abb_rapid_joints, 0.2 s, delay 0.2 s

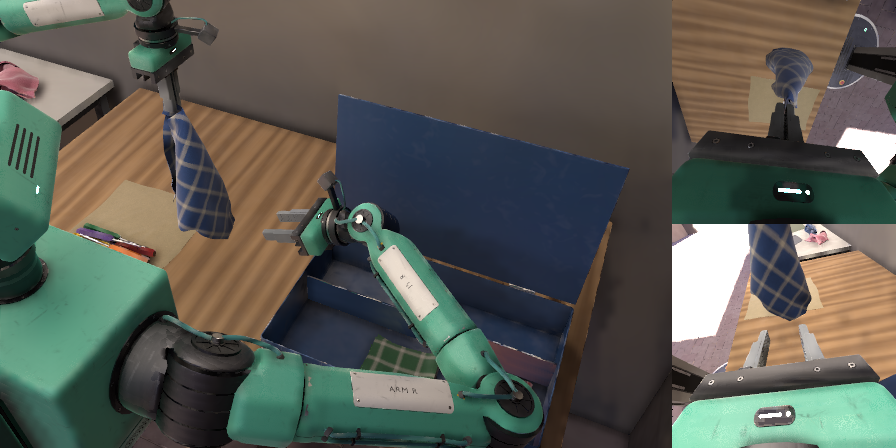R joints 56 59 -60 118 -56 46 -55, 496 -105 197, 0 93 -37, 100 0 1, 44. L joints 120 31 -87 100 119 -102 -17, 505 97 405, 0 -1 -100, -100 -1 0, 3. Torso joints 591. Base. Camera -251 -576 1041, 65 31 -69, 43 -90 1
T_ROB_R: MoveAbsJ [56.2,58.9,-60.3,118.3,-56.0,45.8,-54.5], vmax, fine, tool0;
T_ROB_R: g_MoveTo 43.8;
T_ROB_L: MoveAbsJ [119.7,30.8,-87.2,99.5,118.8,-102.1,-16.9], vmax, fine, tool0;
T_ROB_L: g_MoveTo 2.9;
Set_torso [590.8];
Set_base [0.0,0.0,0.0];

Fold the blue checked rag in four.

T_ROB_L: g_MoveTo 5.6;
Set_base [0.0,-0.1,0.0];
